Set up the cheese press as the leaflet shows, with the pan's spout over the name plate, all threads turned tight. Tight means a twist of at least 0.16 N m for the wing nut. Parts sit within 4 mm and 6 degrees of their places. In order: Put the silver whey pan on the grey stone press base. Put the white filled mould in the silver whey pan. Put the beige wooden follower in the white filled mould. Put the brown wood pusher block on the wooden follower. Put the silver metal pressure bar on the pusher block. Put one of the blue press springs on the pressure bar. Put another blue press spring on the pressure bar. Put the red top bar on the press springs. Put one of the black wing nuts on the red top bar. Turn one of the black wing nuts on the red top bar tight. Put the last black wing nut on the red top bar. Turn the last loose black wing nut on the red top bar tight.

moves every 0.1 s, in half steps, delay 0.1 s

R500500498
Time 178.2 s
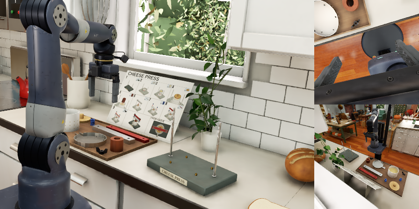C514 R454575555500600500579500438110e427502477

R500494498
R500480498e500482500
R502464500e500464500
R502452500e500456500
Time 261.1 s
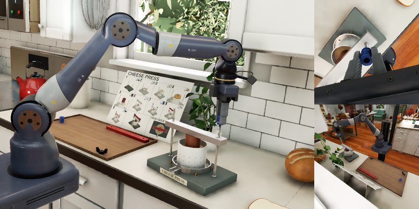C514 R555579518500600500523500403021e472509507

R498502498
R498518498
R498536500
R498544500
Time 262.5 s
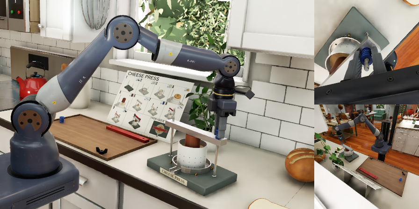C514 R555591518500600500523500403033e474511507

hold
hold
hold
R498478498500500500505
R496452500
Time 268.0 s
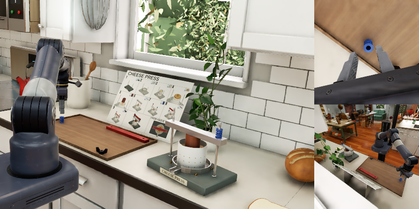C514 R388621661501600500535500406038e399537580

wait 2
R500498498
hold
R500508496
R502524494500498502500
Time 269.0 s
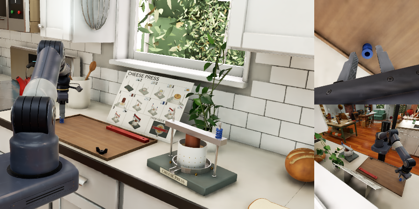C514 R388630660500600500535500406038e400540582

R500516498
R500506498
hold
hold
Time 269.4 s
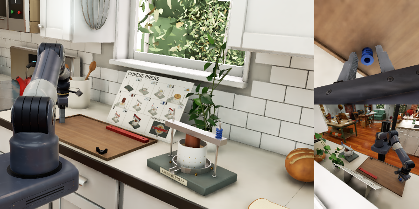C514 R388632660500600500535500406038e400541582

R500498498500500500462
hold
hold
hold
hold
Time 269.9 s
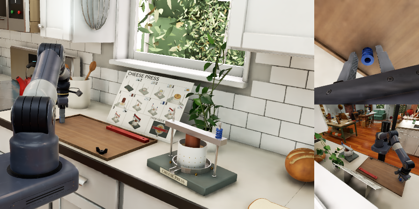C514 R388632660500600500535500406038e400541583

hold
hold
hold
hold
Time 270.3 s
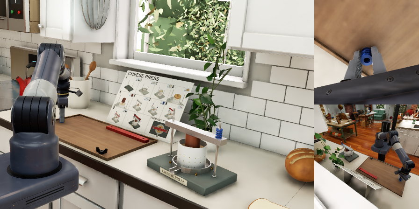C514 R388632660500600500535500406021e400541583

hold
R506480492
R516460484
R539450469
R557452454
R570452444500498500500
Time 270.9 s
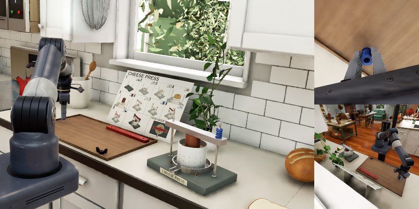C514 R396623654500600500535500406021e404529577

R576456438
R576460438
R576462438
R578462438
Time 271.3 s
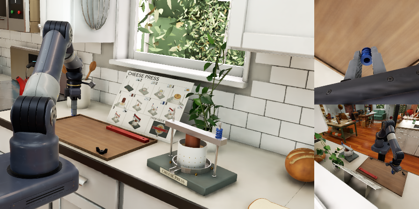C514 R412614641499600500536501407021e412515566

R578464438
R578464438
R578464438
R576464438500498498500
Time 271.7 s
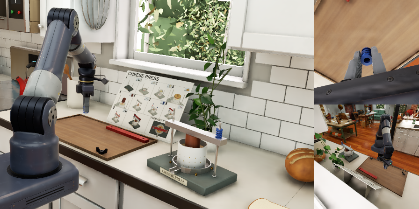C514 R427608630499600500536501407021e419505555

R578464438
R578464438
R578464438498500500500
R578464438
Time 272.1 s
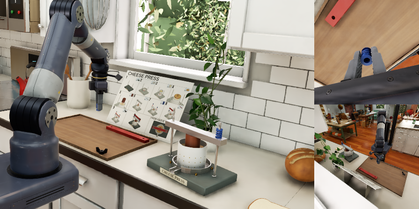C514 R445600616500600501537501407021e425498544

R578464438
R578464436
R578466438
R576466440500498500500
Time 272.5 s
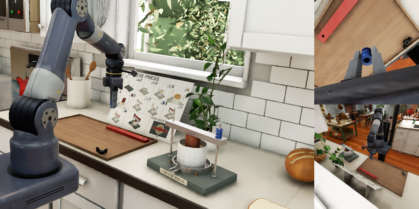C514 R462592603500600500537501407021e429494534

R576464438
R576464438
R578466438
R578466438
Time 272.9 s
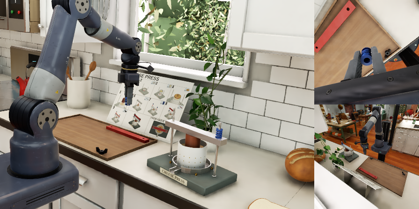C514 R481584588499600501538501407021e433492526

R578464438
R576464440498498498500
R576466440
R576466440
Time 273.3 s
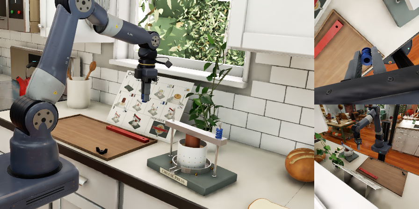C514 R496577576500600500539500408021e437492522

R578464438
R576466440
R574468440
R562472450
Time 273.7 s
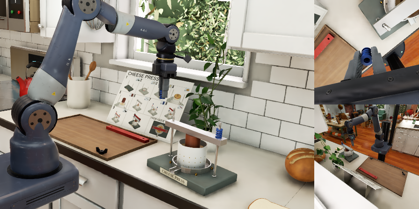C514 R513570563500600500539500408021e444493519

R549476459
R527488477
hold
hold
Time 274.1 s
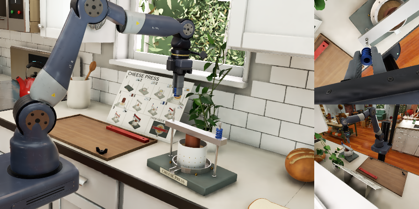C514 R522566556500600500539500408021e447495518

R498498500
R498500500
R496518500
R492536498
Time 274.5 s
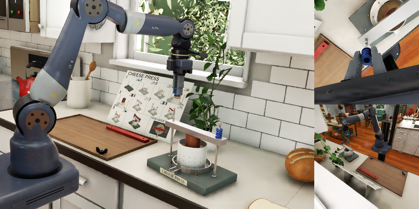C514 R521566556500600500539500408021e447495518

R494542498
R496538498500498500500
R496524498
hold
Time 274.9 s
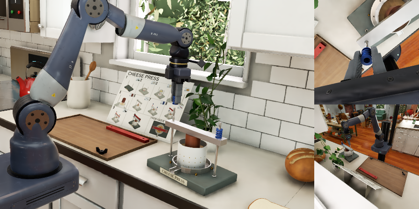C514 R520575556500600500539500408021e448495518

hold
R500498500
hold
hold
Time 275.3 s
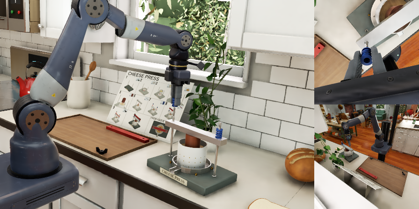C514 R520576556500600500540500408021e448495518

R498502498
R498506498
R500510498
R500510500
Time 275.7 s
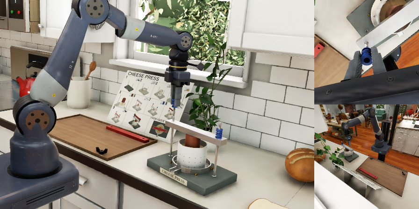C514 R520577556500600500540500408021e448495518

R498510500
R498508498
hold
hold
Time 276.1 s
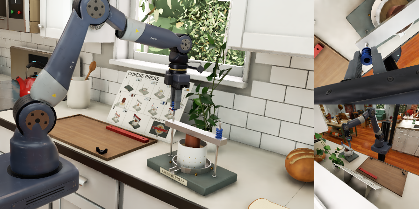C514 R520579556500600500540500408021e448495518

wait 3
R498498500
hold
hold
R498502500
R498518500
R498536498
R500544498
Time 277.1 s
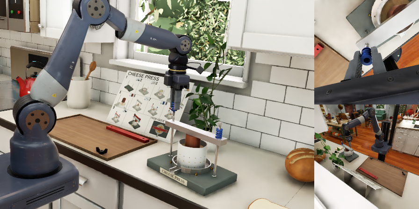C514 R520582556500600500540500408021e449496519

R500542498
R500532498
R498518498
R498508500
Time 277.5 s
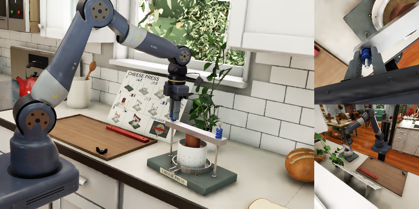C514 R520590556500600500540500408021e451497520

hold
hold
R498500498500500500513
hold
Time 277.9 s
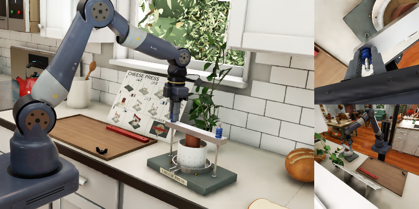C514 R520590556500600500540500408021e451497520

hold
R500500500
hold
hold
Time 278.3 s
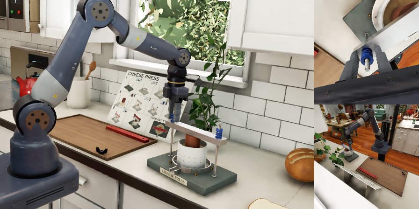C514 R520591556500600500540500408034e452497520

hold
R498476498502500500512
R498452498502502500500
R496426502500512500500
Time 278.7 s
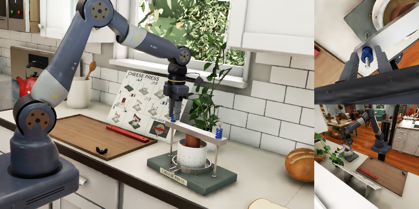C514 R520586556500600501539500408043e450496519

R488414512500522500500
R471438537500526500500
R454480563500526502500
R446518574500528502500
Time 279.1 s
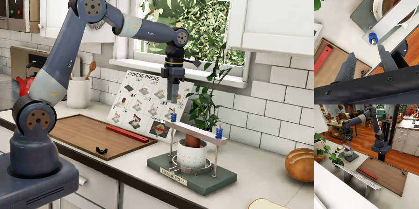C514 R513574566500600500519500402046e445494520

R444544574500528500500
R444554574500528500500
R446554574502528500500
R446554572502526500500
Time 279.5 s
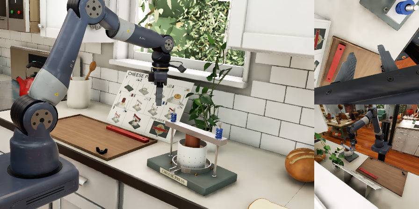C514 R502584581500600500500500400046e443496528

R444552572502526500500
R444554574502528500500
R446552572500528500500
R446552572500526500500
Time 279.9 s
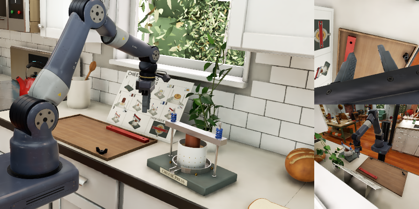C514 R488598600500600499476499403046e443500538

R446554574502526500500
R446552572502528500500
R444552574502528500500
R446552572502526502500
